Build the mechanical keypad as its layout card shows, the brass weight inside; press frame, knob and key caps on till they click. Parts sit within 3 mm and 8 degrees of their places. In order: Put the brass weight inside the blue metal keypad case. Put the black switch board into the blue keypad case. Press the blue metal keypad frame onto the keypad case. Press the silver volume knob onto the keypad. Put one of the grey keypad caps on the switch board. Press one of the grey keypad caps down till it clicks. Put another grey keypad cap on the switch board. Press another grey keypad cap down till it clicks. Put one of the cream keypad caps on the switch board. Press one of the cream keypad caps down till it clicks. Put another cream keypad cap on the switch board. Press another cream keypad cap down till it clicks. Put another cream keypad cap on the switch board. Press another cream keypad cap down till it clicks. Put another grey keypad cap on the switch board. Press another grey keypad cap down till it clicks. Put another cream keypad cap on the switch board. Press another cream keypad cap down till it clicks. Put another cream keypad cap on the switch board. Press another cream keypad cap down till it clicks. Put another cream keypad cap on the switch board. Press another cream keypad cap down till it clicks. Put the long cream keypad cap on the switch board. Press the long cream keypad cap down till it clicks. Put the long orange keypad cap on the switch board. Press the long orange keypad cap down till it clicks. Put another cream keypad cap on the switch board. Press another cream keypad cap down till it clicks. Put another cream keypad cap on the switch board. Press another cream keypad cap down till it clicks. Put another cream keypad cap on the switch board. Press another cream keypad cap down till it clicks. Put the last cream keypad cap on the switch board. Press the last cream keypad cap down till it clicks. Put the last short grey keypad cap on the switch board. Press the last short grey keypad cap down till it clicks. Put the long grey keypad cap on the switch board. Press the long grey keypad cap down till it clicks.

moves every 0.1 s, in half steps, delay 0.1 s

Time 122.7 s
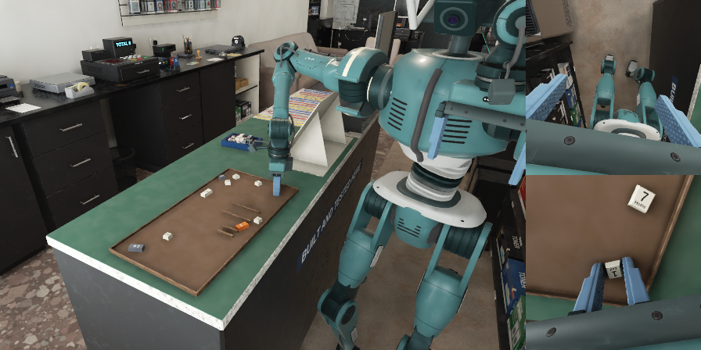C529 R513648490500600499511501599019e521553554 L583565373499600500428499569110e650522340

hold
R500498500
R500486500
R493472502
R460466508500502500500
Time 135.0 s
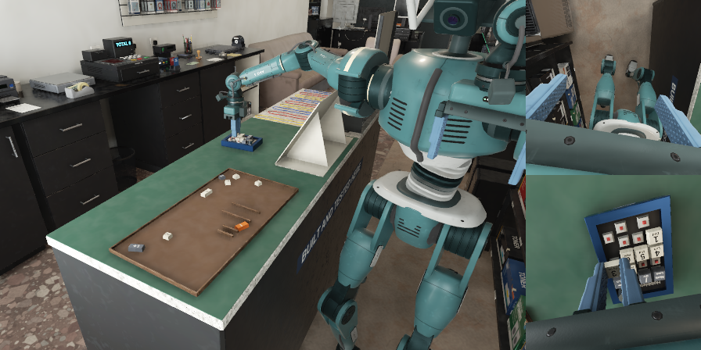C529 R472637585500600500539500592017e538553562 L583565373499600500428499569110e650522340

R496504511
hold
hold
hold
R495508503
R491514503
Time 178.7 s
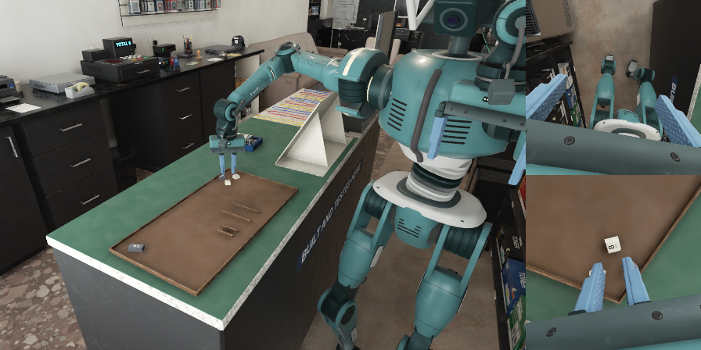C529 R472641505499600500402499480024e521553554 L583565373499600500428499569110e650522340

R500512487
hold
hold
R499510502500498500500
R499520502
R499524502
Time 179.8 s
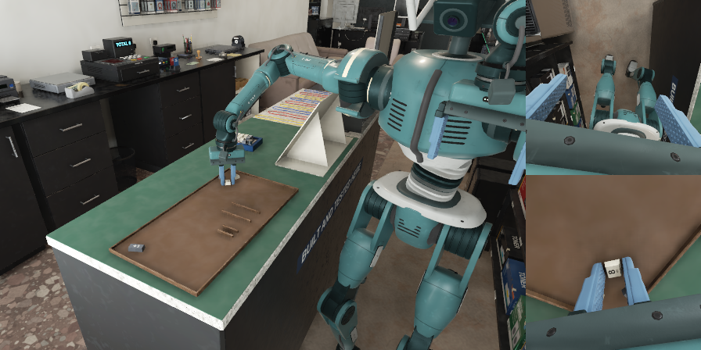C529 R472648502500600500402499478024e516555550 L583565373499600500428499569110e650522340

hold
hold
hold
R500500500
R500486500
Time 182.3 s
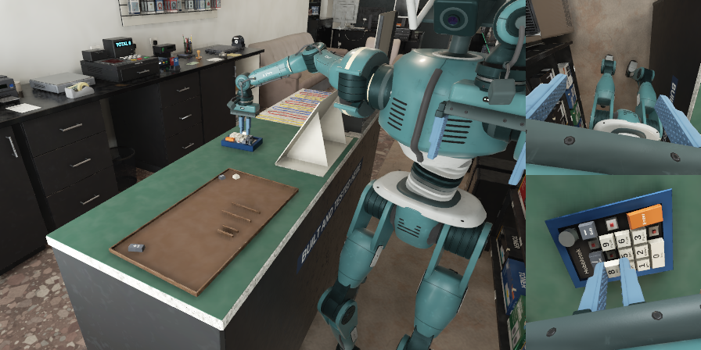C529 R481638592499600501407499538017e546554564 L583565373499600500428499569110e650522340

R497506491
R497510491
R498512493
R499510497
R498506499500500500510
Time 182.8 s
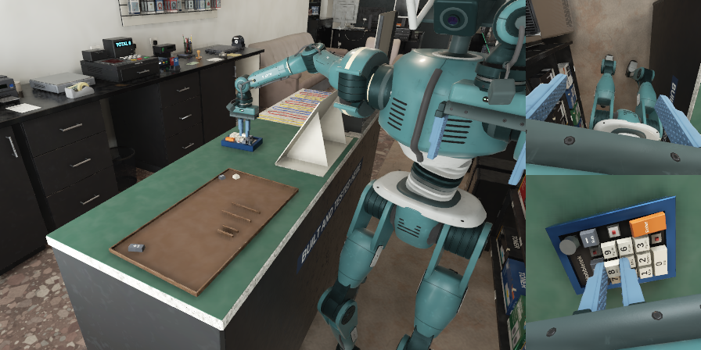C529 R480640590499600501407499538017e545555564 L583565373499600500428499569110e650522340

R498502499500500500505
R500500500
hold
hold
R500494500
R500490500
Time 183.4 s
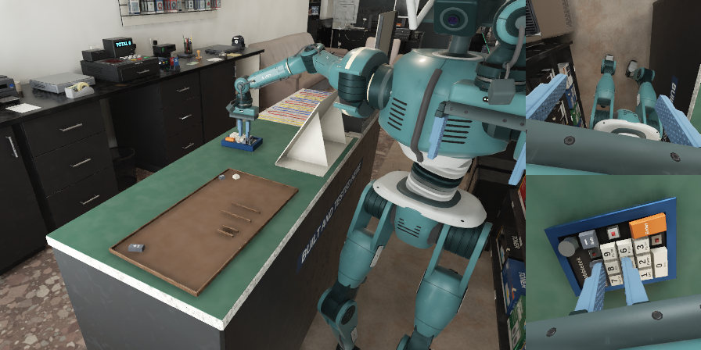C529 R480640590499600501407499538022e545555564 L583565373499600500428499569110e650522340

hold
hold
R500500500498500499485
hold
R500500500500500500500
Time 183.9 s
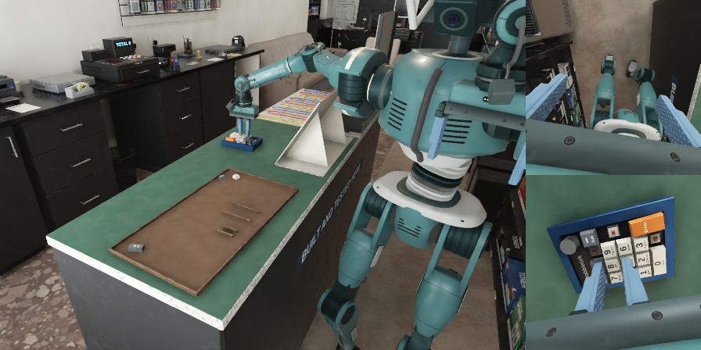C529 R480639590500600500407499538022e545555564 L583565373499600500428499569110e650522340

hold
hold
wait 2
R500508500
R500514500
R500518500
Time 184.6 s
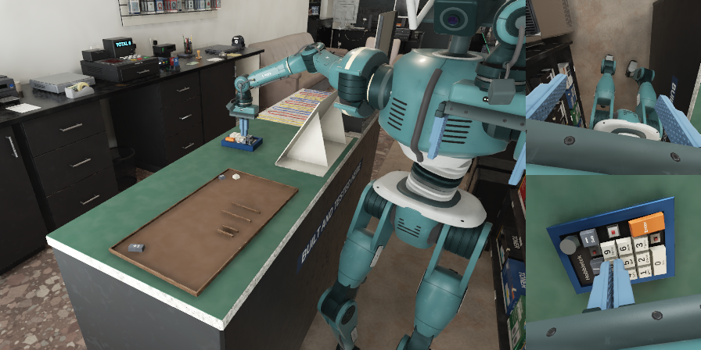C529 R480640590500600500407500538004e545555564 L583565373499600500428499569110e650522340

R500520500
hold
R500520500
hold
hold
R500506500
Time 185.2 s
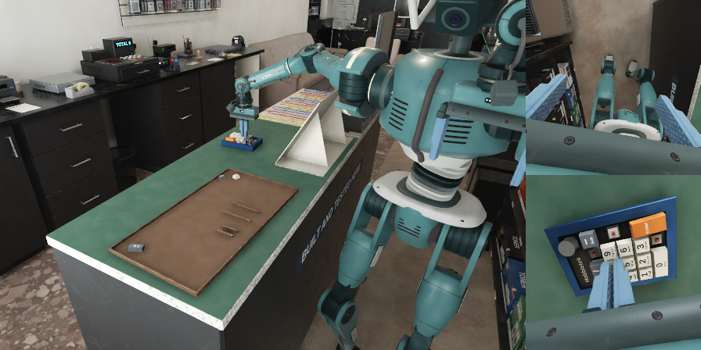C529 R480641590499600501408499538004e544555564 L584565373499600500428499569110e650522340

R500492494
R500478468500486500500
R498468436500472500520e522474503
R497478402500458500500e520478502
R493494380500448500500e508484501
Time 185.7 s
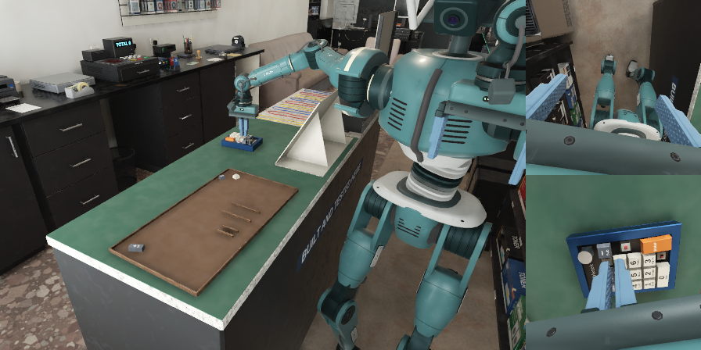C529 R480636577499600500402499521015e548551564 L583565373499600500428499569110e650522340

R495504370500444500500
R494504365498442499500
R494506365498442499500
R493508367500442500500e465504492
R495512368500442500500
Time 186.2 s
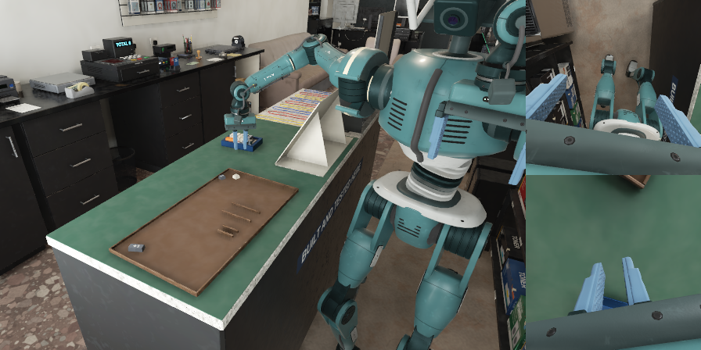C529 R479637546499600500403499474024e545548564 L583565373499600500428499569110e650522340

R495512368498444499500
R495516380498450499500
R495518399500458500500
R497520434500470500500
R499520464498484499500e476512490
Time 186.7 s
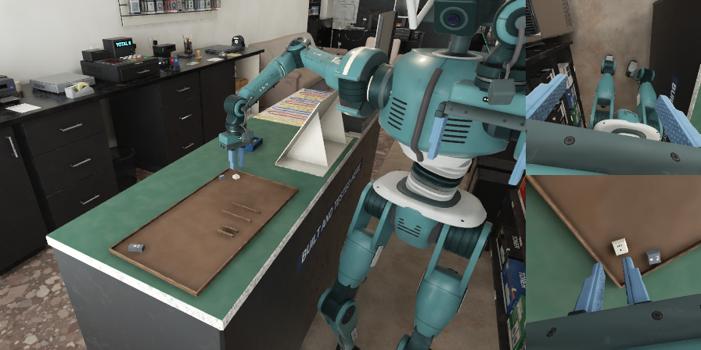C529 R478641516499600500424499435024e531550559 L583565373499600500428499569110e650521340

R500514487
R499506496
R500500500500500500500
hold
R500502500
R499510502
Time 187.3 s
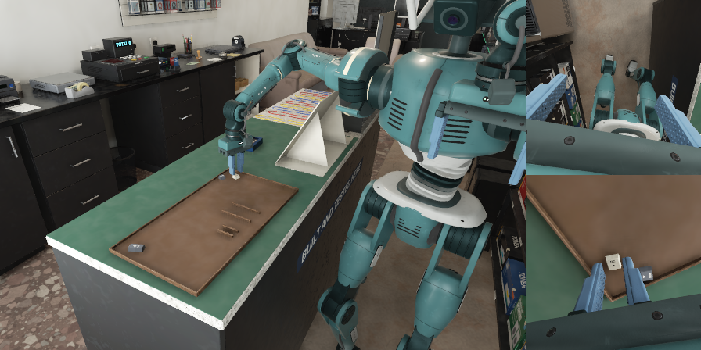C529 R478643513499600499427499431024e527551557 L583565373499600500428499569110e650522340

R497518501500498500500
R497522501
R499522502
R501516503
R500508500
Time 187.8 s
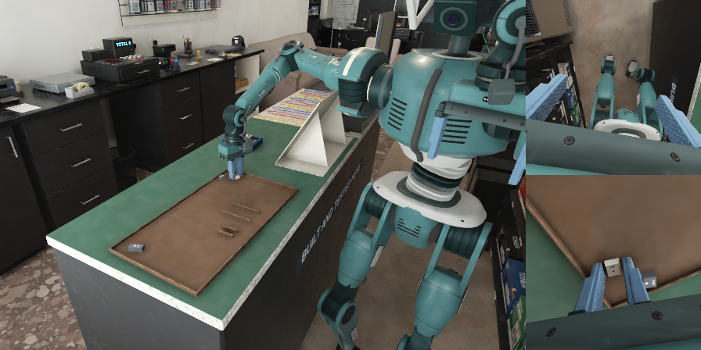C529 R478648513500600499428499431024e525552556 L583565373499600500428499569110e650522340

hold
R500500500500500500484
hold
hold
hold
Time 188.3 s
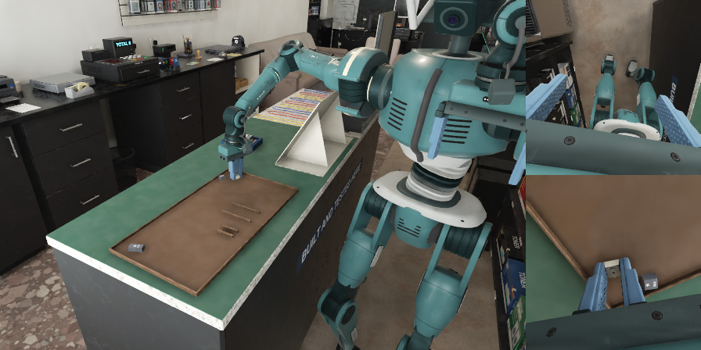C529 R478648513500600499428499431017e525552556 L583565373499600500428499569110e650522340

R500500500
R500486500
R501472504500506500500
R510462535500534500500e544492521
R520462568500566500500e566486528
R526470595500590500500e580484531
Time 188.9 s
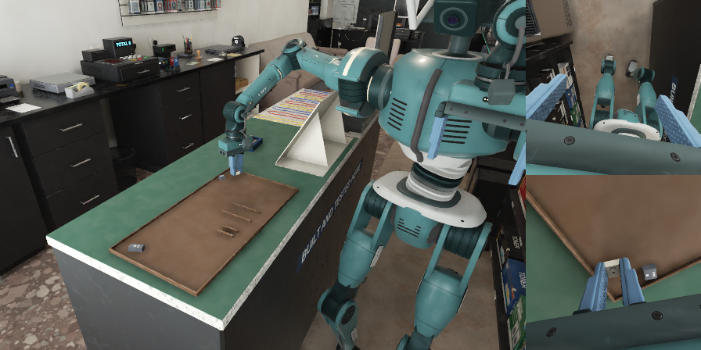C529 R478643516499600499422499438017e529551558 L583565373499600500428499569110e650522340

R524480607500602500500e571484521
R515488613500610500500e560488516
R507490612501610498500e547496511
R498490609500610500500e534498507
R489494608502610501500e516502503
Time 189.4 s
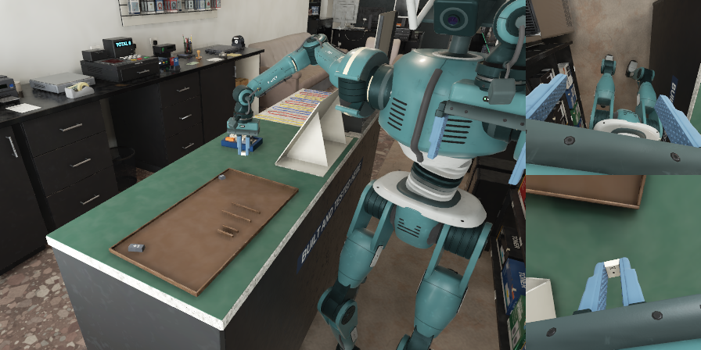C529 R483638543500600499403500524017e546548564 L583565373499600500428499569110e650522340

R481494608502610501500e502504501
R474494605500610500500e484512499
R465496604502610501500e466514495
R458498602502608501500e453518491
R454500594502600501500e439524486
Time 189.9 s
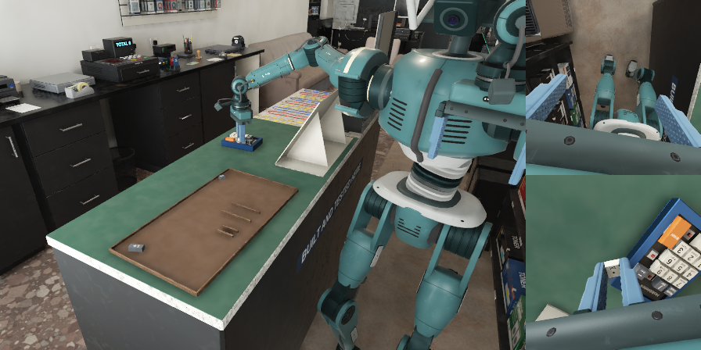C529 R477636571500600500469500595017e545550564 L583565373499600500428499569110e650522340

R454502582502590501500e435524481
R465506556502564501500e447524482
R477510532502538501500
R489508515502516501500
hold
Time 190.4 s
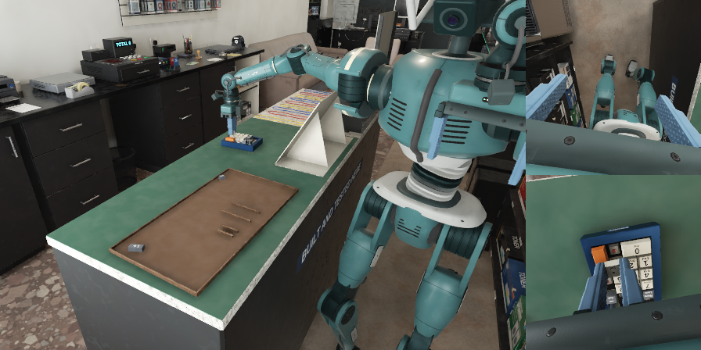C529 R467637589500600500536500593017e532556560 L583565373499600500428499569110e650522340

hold
hold
R496504501
R493510502
R491512501
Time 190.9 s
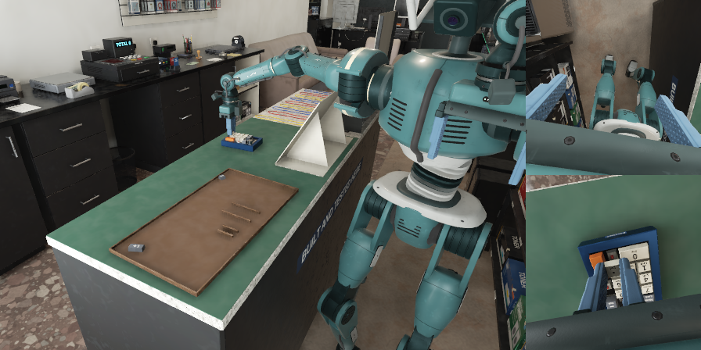C529 R466638590499600501538500592017e530557559 L583565373499600500428499569110e650522340

R495512503
R498508499
R500504500500500500510
R500502500500500500505
hold
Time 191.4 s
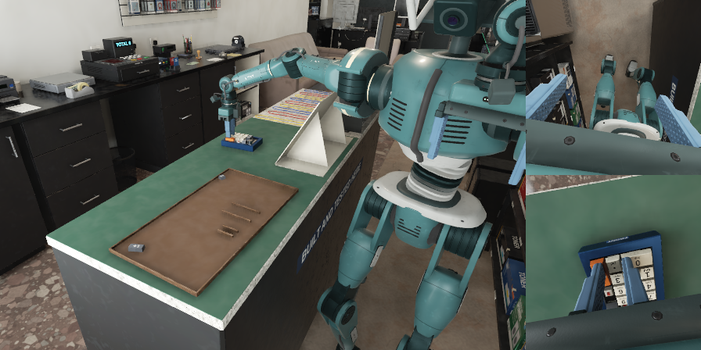C529 R466640591500600501538499592027e528558558 L583565373499600500428499569110e650522340

R500496500
R500492500
R500492500
hold
hold
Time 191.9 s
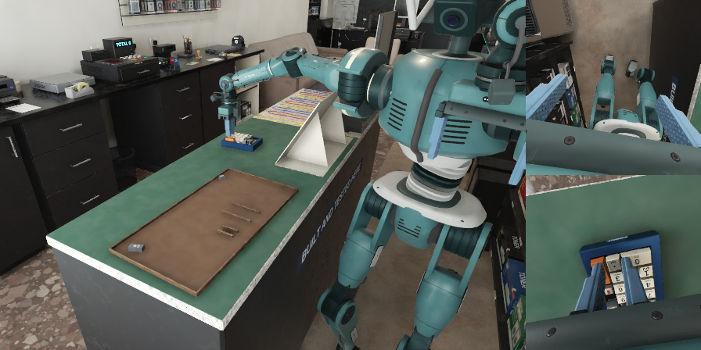C529 R465639591499600501538500592022e529558558 L583565373499600500428499569110e650522340

R500500500500500500485
hold
hold
hold
R500502500
R500508500
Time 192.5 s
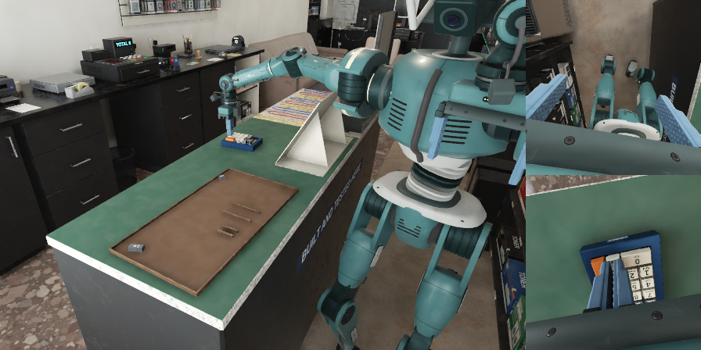C529 R465639591499600501538500592004e529558558 L583565373499600500428499569110e650522340

R500514500
R500518500
R500520500
R500520500
hold
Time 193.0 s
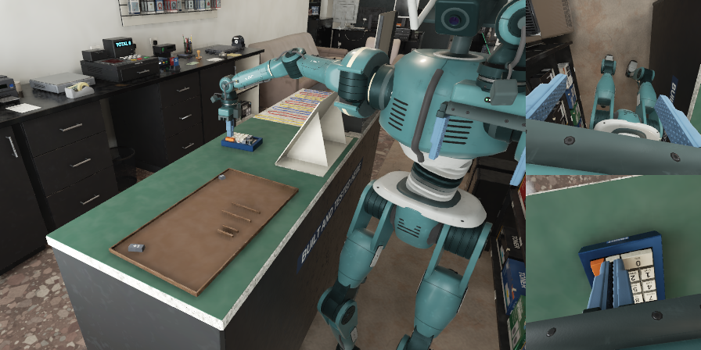C529 R465640590499600501538500592004e528559558 L584565373499600500428499569110e650522340

hold
R500506500
R501492496
R501478466500504500500
R501470433500512500521
R500478397500518500500e528464511
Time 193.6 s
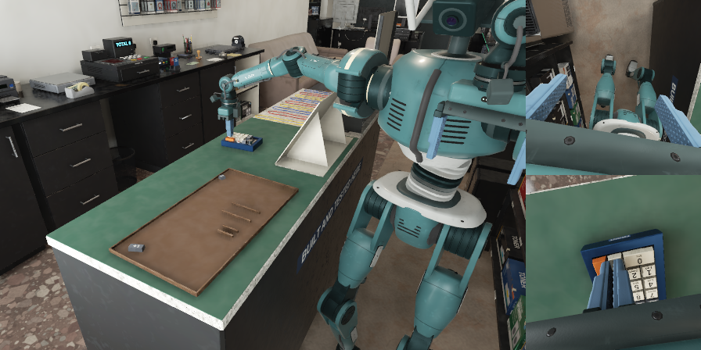C529 R465639588499600500539500592004e530556559 L583565374500600500428500569110e650522340

R499494375500520500500e521472507
R498502365500522500500e510476501
R501504363500522500500e493482496
R501506363498522499500e482490492
R499508363498524499500e472498489
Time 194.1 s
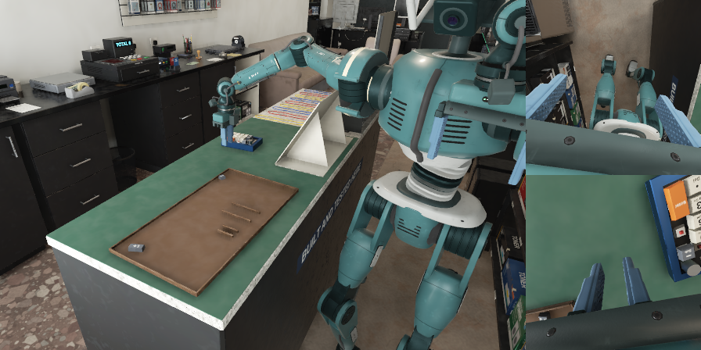C529 R466637553499600501556500583025e533548560 L583565373499600500428499569110e650522340

R499510363498524499500
R500514365498522499500
R500516378500520500500
R499518394500518500500
R500522429498512499500
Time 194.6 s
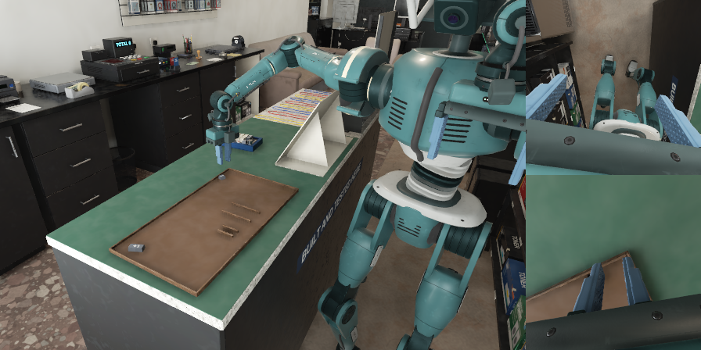C529 R466640519499600500571500570025e521550554 L583565373499600500428499569110e650521340

R500522462498508499500
R500514487
hold
hold
hold
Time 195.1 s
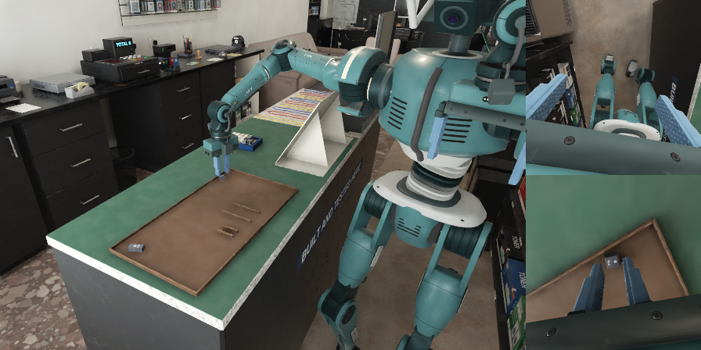C529 R466643511500600499575500567025e518551552 L583565373499600500428499569110e650521340

R497506501500500500482
R496512501
R497514501
R500512500
R510508495
R516504490
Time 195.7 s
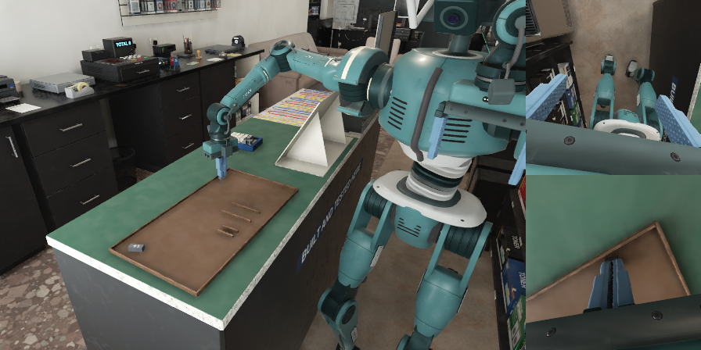C529 R466646511500600499575500567003e517552551 L583565373499600500428499569110e650521340

R515504492
R507504498500500500500
hold
hold
R500494500500500500521
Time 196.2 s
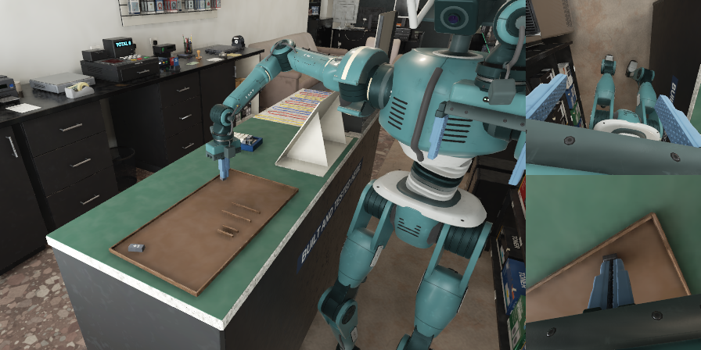C529 R468646510499600499575501567003e518551551 L583565373499600500428499569110e650521340

R499488502e507502504
R495486503e507502504
R494490504e505504504
R495494503
hold
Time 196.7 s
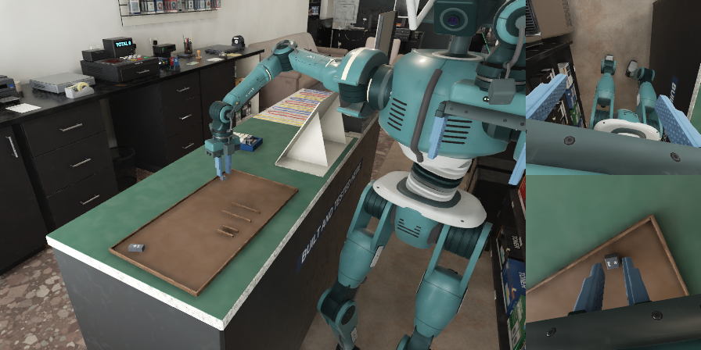C529 R467643511499600499575501567024e519551552 L583565373499600500428499569110e650522340

hold
R499510502
R497518501
R497524501
R497522501
R500516500
